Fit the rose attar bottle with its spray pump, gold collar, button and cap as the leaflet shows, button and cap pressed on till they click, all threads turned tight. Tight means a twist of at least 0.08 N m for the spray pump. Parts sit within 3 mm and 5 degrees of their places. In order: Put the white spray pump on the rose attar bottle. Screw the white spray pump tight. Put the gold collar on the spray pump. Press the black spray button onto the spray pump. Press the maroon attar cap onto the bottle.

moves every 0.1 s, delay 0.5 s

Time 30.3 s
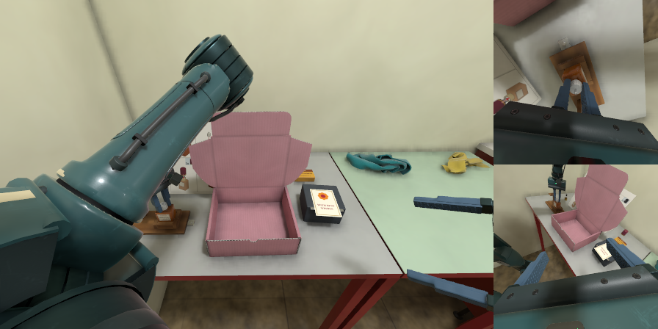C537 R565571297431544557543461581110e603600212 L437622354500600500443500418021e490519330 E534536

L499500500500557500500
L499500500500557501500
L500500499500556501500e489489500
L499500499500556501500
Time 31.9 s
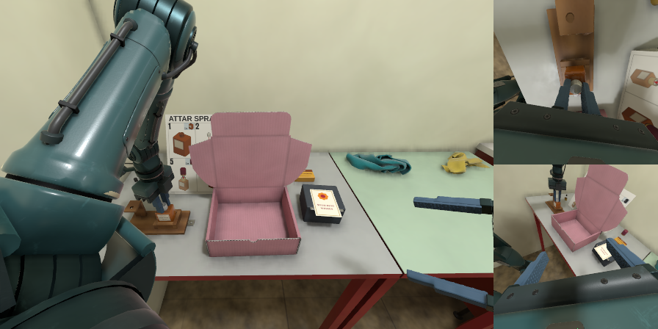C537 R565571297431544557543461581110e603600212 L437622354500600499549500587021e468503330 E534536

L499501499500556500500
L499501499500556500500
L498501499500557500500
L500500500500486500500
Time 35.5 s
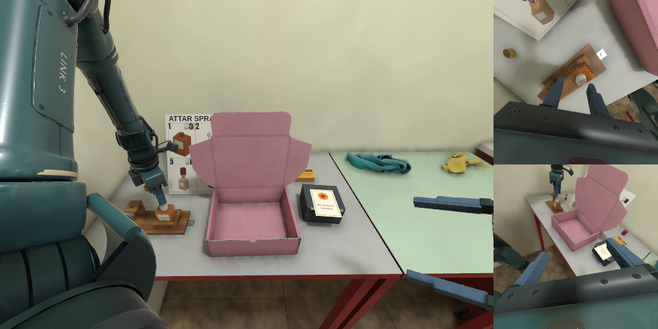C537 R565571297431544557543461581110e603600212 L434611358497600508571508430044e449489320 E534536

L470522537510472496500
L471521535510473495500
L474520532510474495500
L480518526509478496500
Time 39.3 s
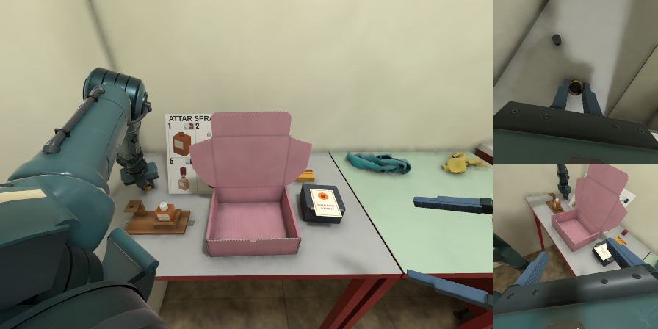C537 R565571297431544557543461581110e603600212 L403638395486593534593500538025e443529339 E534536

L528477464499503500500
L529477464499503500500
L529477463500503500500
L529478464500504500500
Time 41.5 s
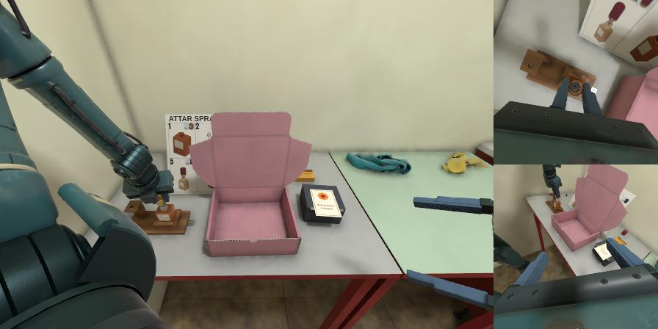C537 R565571297431544557543461581110e603600212 L437614355491593537597500522025e423493314 E534536

L500506500
L500505500
L500505500
L500506500
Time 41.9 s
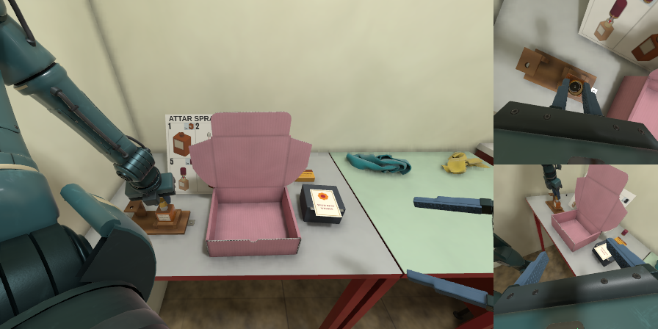C537 R565571297431544557543461581110e603600212 L437616355492593537597500522025e422495315 E534536

L500506500
L500505500
L500505500
L500508500
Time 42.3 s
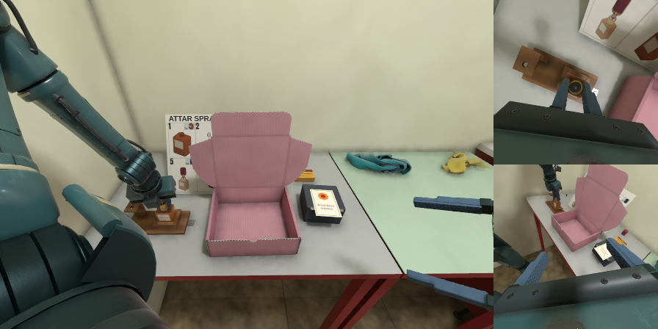C537 R565571297431544557543461581110e603600212 L437619355492593537597500522025e420498316 E534536

L500500500
hold
hold
hold
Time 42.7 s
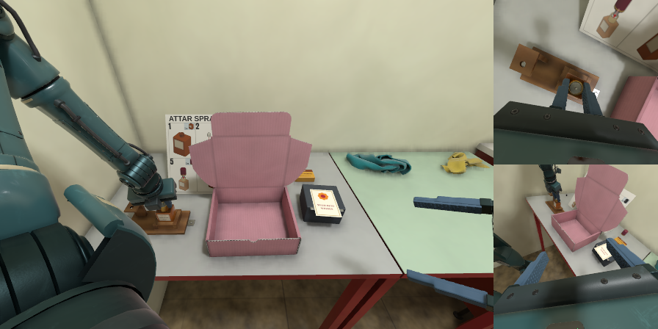C537 R565571297431544558543461581110e603600213 L437620356491592537597500522025e419500317 E534536

hold
hold
L500500500500500500511
hold
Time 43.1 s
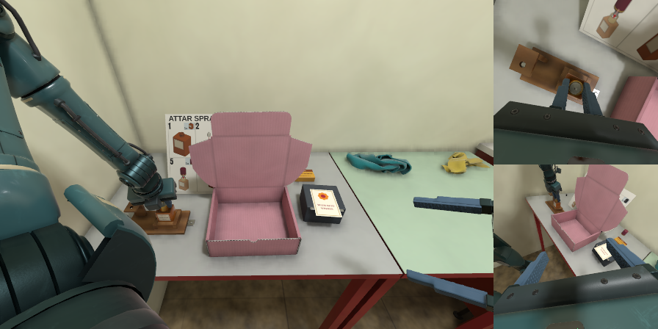C537 R565571297431544557543461581110e603600212 L437620355492593537597500522025e419500317 E534536

hold
hold
hold
hold
L499490501500499500494
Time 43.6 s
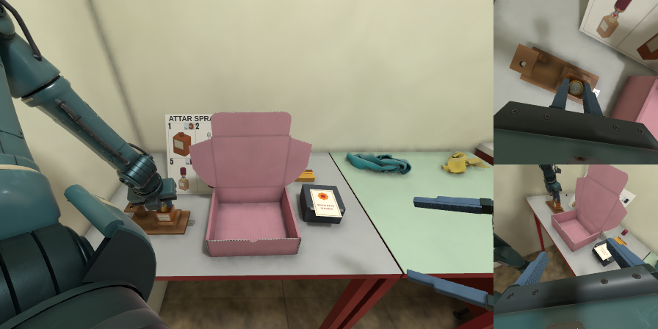C537 R565571297431544557543461581110e603600212 L437620355492593537597500522035e419500317 E534536

L497478503501498500500e519476492
L490470510502495500500e529470489
L481470519503493501500
L472485529503493501500
L466503534503493501500
L464514536502493501500
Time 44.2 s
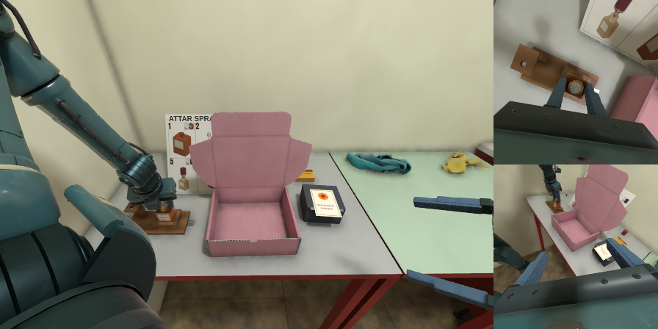C537 R565571297431544557543461581110e603600212 L437617356491593537597500523030e423494315 E534536

L465517536502494501500
L466517535503495502500
L465517534503494502500
L465518535503494501500
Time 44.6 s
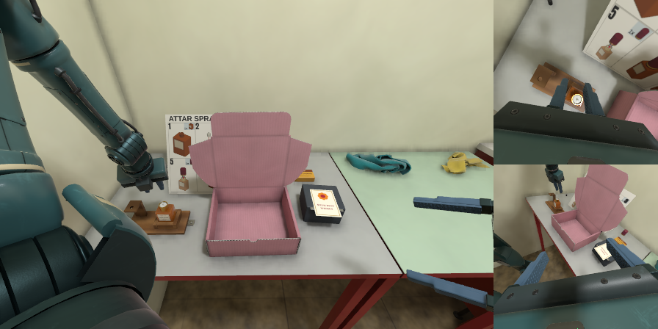C537 R565571297431544558543461581110e603600212 L427609366487591540595500533030e431490316 E534536

L466518536503495501500
L466518535503494501500e514542525
L466518535503494502500e519549525
L468519534503494502500e514552519
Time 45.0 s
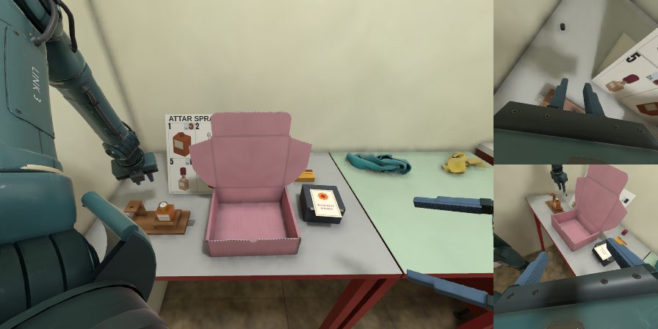C537 R565571297431544558543461581110e603600212 L412616381481589541591500541030e433502326 E534536

L472521530502495501500
L480521520502496501500
L490518510e502532503
L496510504e503519502
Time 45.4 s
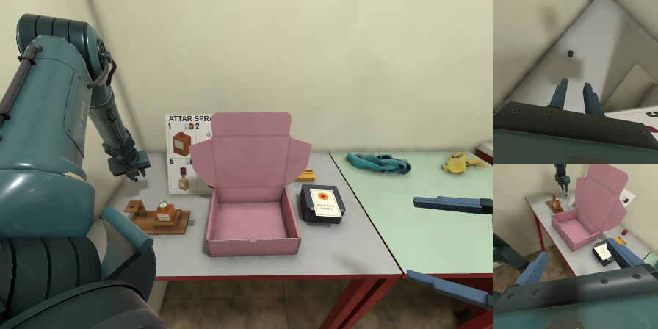C537 R565571297431544558543461581110e603600212 L396624397476587542587500550030e440521337 E534536

Le501507501
hold
L500500500
hold
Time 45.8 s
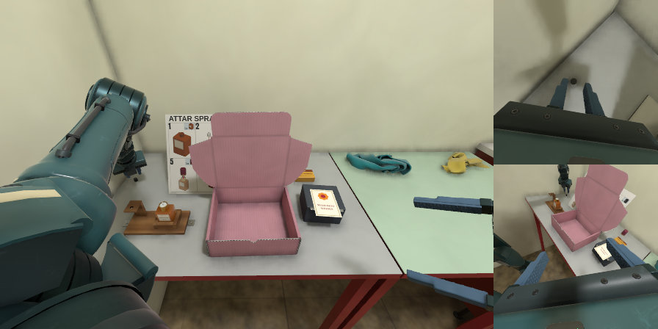C537 R565571297431544557543461581110e603600212 L386633407471586543583500556030e442540341 E534536

hold
L500502500500500500497
L499504501500500500497
L498505501
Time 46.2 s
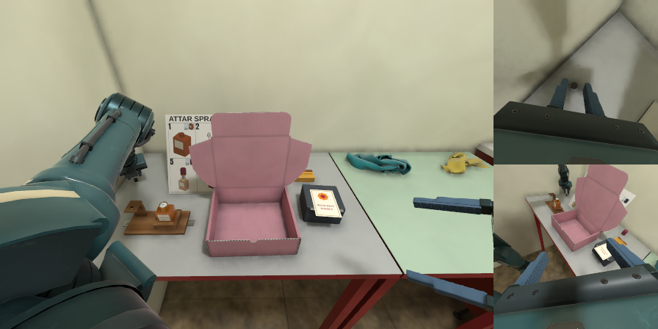C537 R565571297431544557543461581110e603600212 L385635408471585543583500556030e442542341 E534536

L498505501
L499505501
L500505501
L500506500e503508500
L500506500e503510501
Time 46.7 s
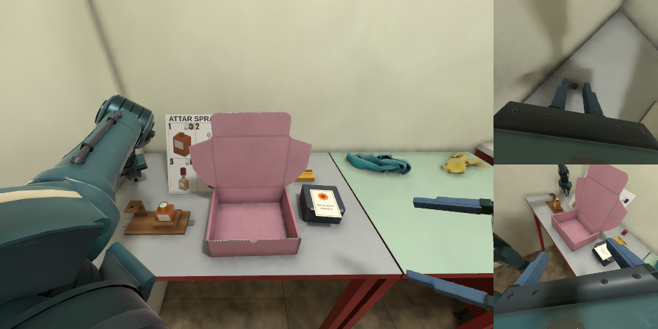C537 R565571297431544557543461581110e603600212 L384636408471585543583500556027e442544341 E534536

L500504500
hold
hold
L500500500500500500473
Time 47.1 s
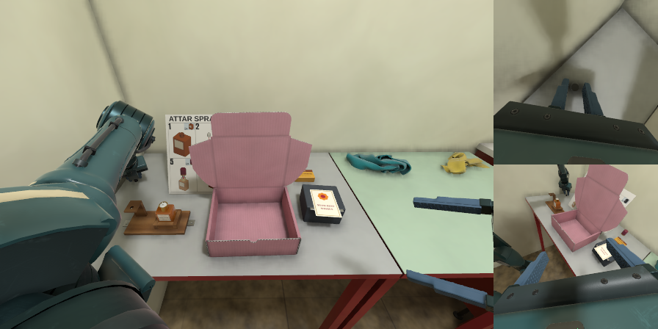C537 R565571297431544558543461581110e603600212 L384638409471585543583500556027e442547341 E534536

hold
hold
hold
hold
hold
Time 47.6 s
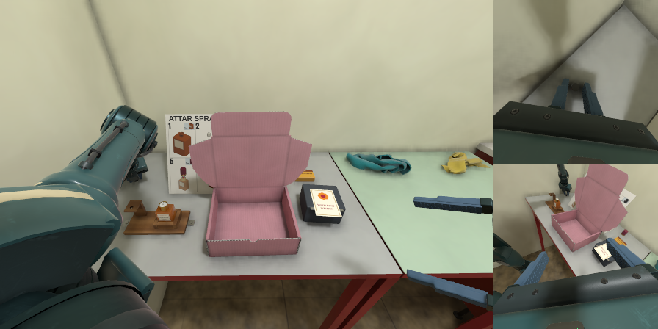C537 R565571297431544557543461581110e603600212 L384639409471585543583500556027e442548341 E534536

L501491499500501500500
L504480496500503500500e509480503
L512472488500505500500e518466502
L521469479500506500500e524456500
L527474471500506500500e531460498
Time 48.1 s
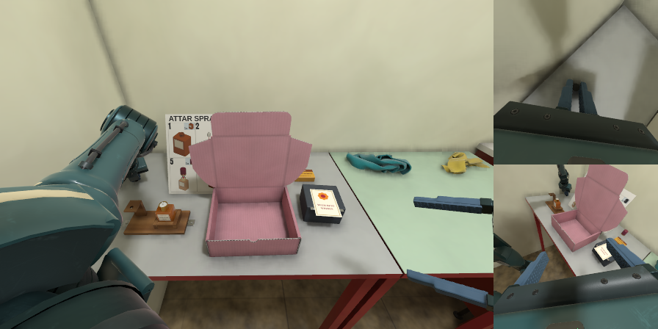C537 R565571297431544557543461581110e603600212 L384639409471585543583500556013e442548341 E534536

L531481466499507500500e532465495
L533485465499507500500e531469493
L534487464500506500500e533476492
L534489463500506500500e536482491
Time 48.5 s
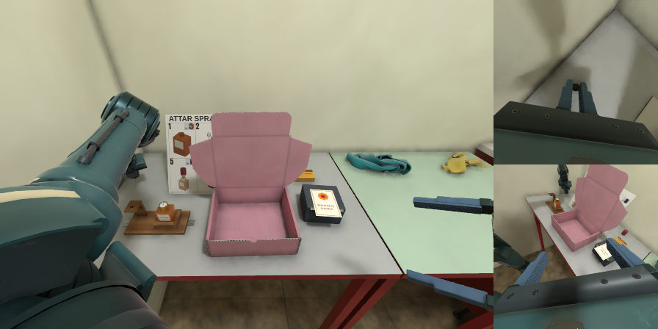C537 R565571297431544557543461581110e603600212 L388631405474585545586500551013e449534341 E534536

L535489464499506500500e537485489
L535489464499506500500e537486487
L535489463500506500500e535488486
L535489464500507500500e533489484
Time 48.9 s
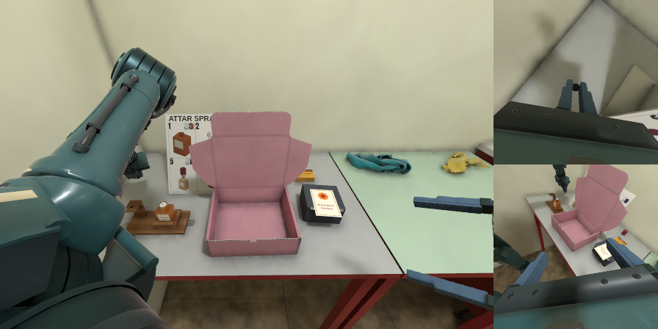C537 R565571297431544557543461581110e603600212 L402622390478585547591500542013e463520338 E534536

L535489464499507499500e532489482
L535491464499507499500e531491481
L533493467500507499500e528494482
L525499475500505500500e521500487
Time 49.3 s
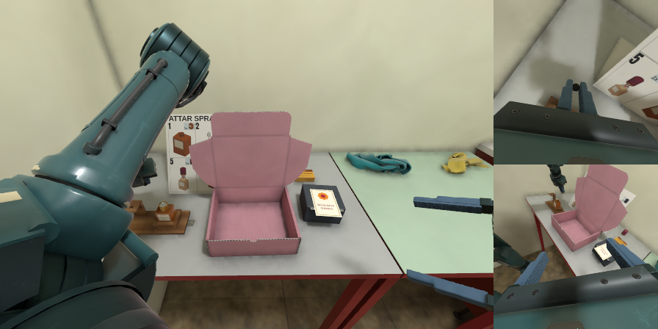C537 R565571297431544557543461581110e603600212 L417616374482585549594500534013e479514333 E534536

L516504484
L507505492499501499500
hold
L500501500
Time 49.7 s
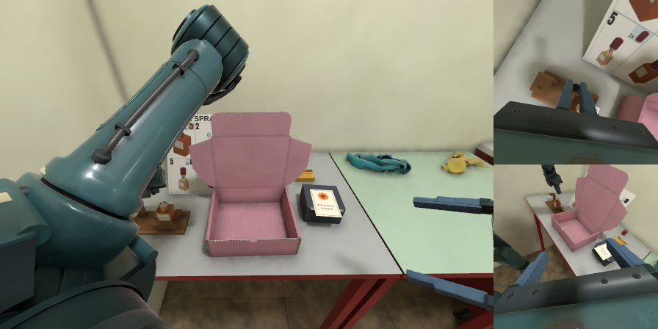C537 R565571297431544557543461581110e603600212 L432611359487585551597500524013e493511325 E534536

hold
hold
hold
hold
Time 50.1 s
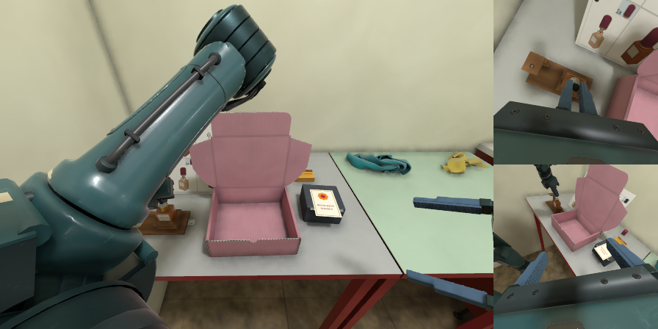C537 R565571297431544557543461581110e603600212 L437612352489586551598500521013e497512323 E534536

L500500501
L499501503
L498502505
L497502505
L498502504
L499504502
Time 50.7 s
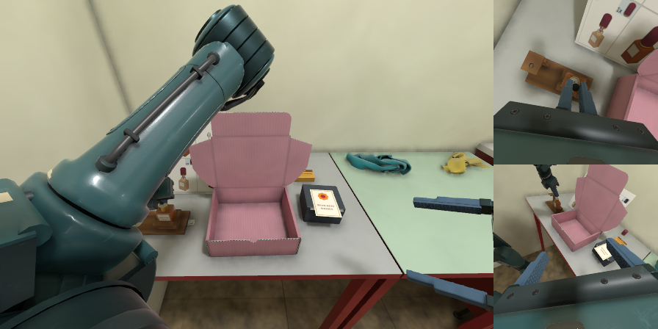C537 R565571297431544557543461581110e603600212 L438612353490586551598500521013e497512323 E534536

L500506501
L500506500
L500505500
L500506500
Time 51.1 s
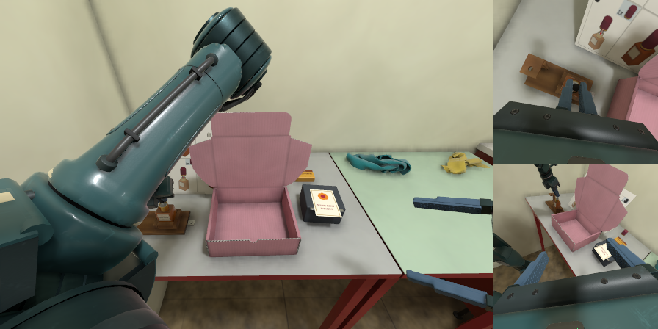C537 R565571297431544557543461581110e603600212 L437613355490586551598499521013e496512324 E534536

L500507500
L500508500
L500509500
L500509500
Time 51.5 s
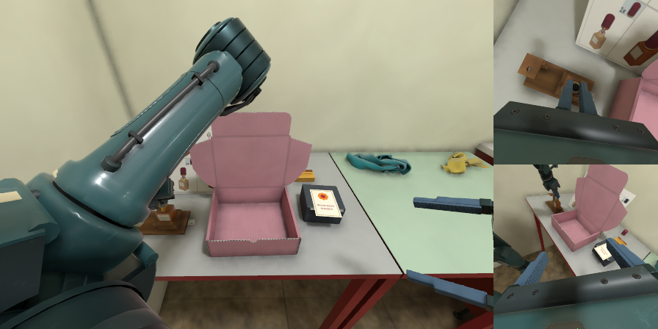C537 R565571297431544557543461581110e603600212 L436615355490585551598500521013e496515325 E534536

L500501501500500500500
L500501501499500500500
hold
L500501500
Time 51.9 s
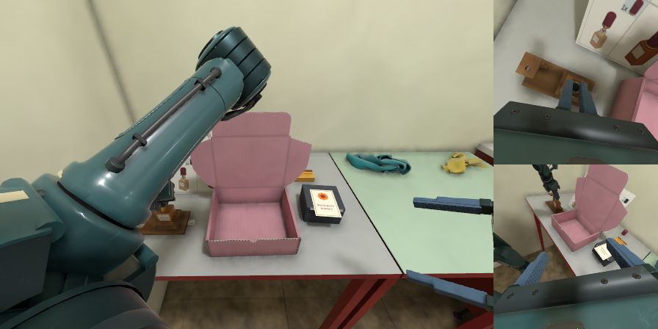C537 R565571297431544558543461581110e602600212 L436617355489585552598499521013e496517326 E534536

hold
hold
L500501500499500500511
hold
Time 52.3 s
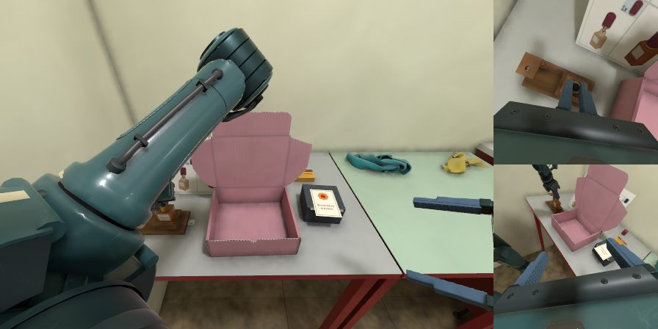C537 R565571297431544557543461581110e603600212 L436616355489585551598500521013e497517326 E534536

hold
hold
hold
hold
R506503500497502500460 L500490499497500500526
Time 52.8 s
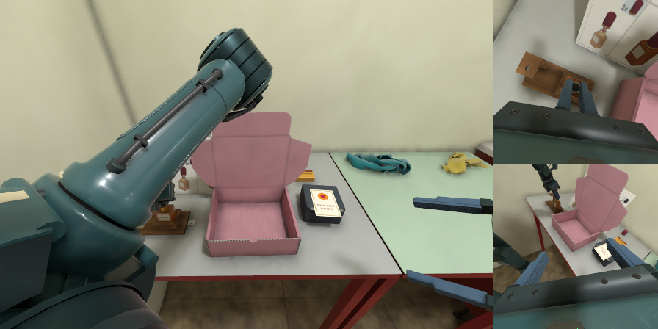C537 R565571297431544557543461581110e603600212 L437617355489586551598500521023e497517326 E534536

R514506499493506501460 L501478496494500499500
R524510497488510501460 L503469485490500498500e487451479
R533515496484513501460 L505467475488500498500e484445471
R543519496481518502460 L505473475490500498500
R552522496478522502467 L503483480493500499500
R557524496477526502500 L502492489
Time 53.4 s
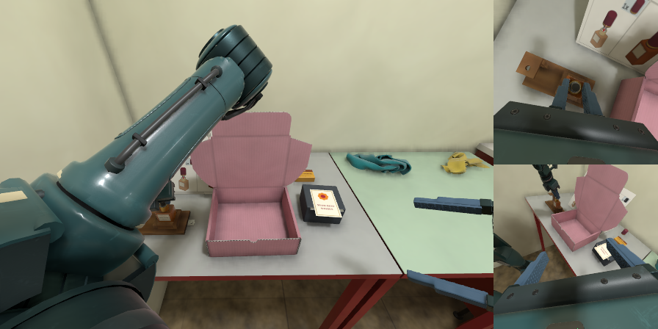C537 R567572297433546558545464582104e604599211 L437614355490587548598500521035e496510323 E534536

R558525495477528502500e511487491
R559526494479530502500e509489493
R560525494480531501500e509489495
R560525493482533500500e508490497
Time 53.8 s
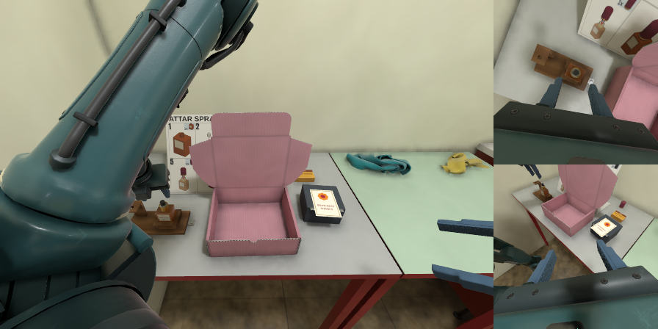C537 R583579295445560558564486575068e610594206 L439601346492593535598500521050e491492312 E534536

R559524493485534499500e506491499
R560524493487534499500e504493501
R560524493488535498500e503494505
R560524493491536497500e503496507
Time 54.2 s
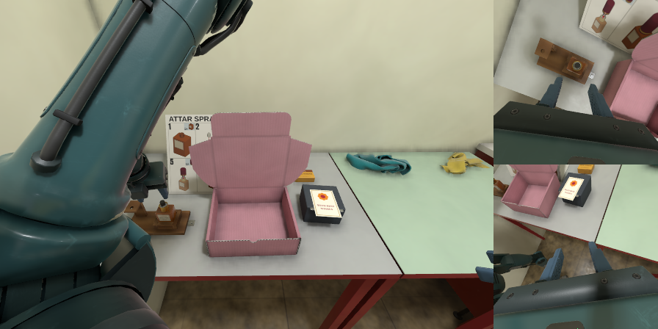C537 R609591293467577554590510541049e614588202 L439600344492594533598501521050e491492311 E534536

R559523494493536496500e501497510
R557522494495534495500e500498513
R553520494497532494500
R545517495498528494500
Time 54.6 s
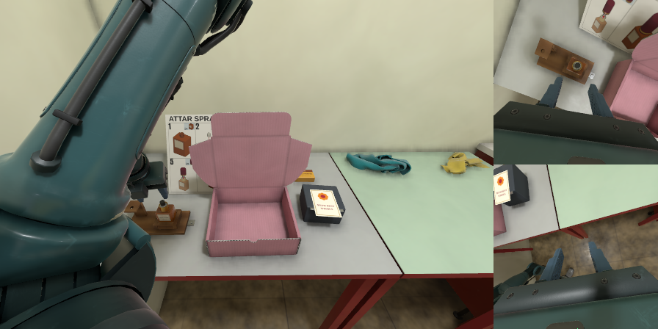C537 R636602290493589545598514488049e616585203 L439600344492594533598501521050e491492311 E534536

R535513497500522495500
R524509498500515496500
R515506499500509497500
R507503500500504498500
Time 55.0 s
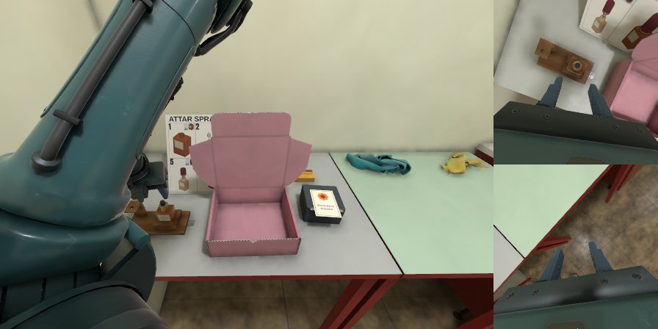C537 R661612287518593532579505439049e617584208 L439600344492594533598501521050e491492311 E534536

hold
hold
R499500501
hold
